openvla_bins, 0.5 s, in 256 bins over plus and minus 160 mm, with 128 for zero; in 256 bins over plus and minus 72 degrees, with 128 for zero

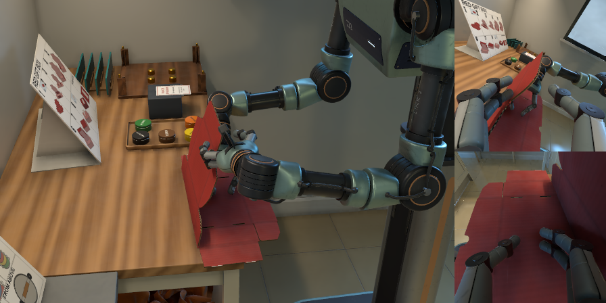R -15 96 1456, 3 93 -35, -99 -2 -13, 30, tips 0 -24 146, 12 23 147, -12 22 147. L -8 -21 1263, -28 -29 91, 87 -48 12, 55, tips 0 37 146, 12 -36 147, -12 -34 146. Base. Camera 834, 0 -87 -50

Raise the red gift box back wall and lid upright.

127 128 128 128 128 128 72 128 128 128 128 128 128 128 129 127 46 138 122 117 128 115 110 128 128 128 128 128 128 128 127 129 128 128 128
